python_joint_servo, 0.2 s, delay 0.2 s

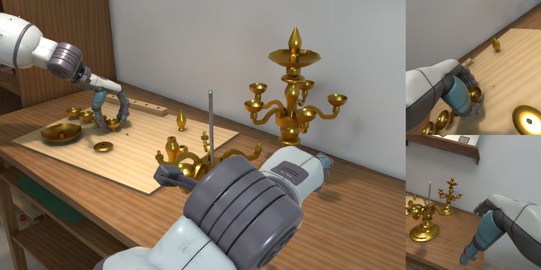R joints 28 45 34 112 85 -79 -9, 603 -497 277, 29 43 -86, 88 23 41, 119, tips 21 -14 152, 30 130 154, 6 130 155. L joints 113 76 -111 110 42 -49 72, 692 467 52, 3 1 -100, -97 -26 -3, 55, tips 22 -21 153, 34 -96 154, 9 -96 154. Torso joints 468. Base. Camera 236 -939 664, 44 79 -42, 87 -50 -3
right.servo_j([0.489, 0.777, 0.601, 1.959, 1.481, -1.373, -0.154])
right.gripper.move(0.119)
right.move_thumb(0.021, -0.014, 0.152)
right.move_index(0.030, 0.130, 0.154)
right.move_middle(0.006, 0.130, 0.155)
left.servo_j([1.971, 1.320, -1.945, 1.916, 0.728, -0.861, 1.260])
left.gripper.move(0.055)
left.move_thumb(0.022, -0.021, 0.153)
left.move_index(0.034, -0.096, 0.154)
left.move_middle(0.009, -0.096, 0.154)
torso.move(0.468)
base.move(0.000, 0.000, 0.000)

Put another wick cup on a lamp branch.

left.servo_j([1.967, 1.317, -1.945, 1.913, 0.724, -0.859, 1.264])
left.gripper.move(0.050)
left.move_thumb(0.022, -0.025, 0.153)
left.move_index(0.034, -0.092, 0.155)
left.move_middle(0.009, -0.092, 0.155)
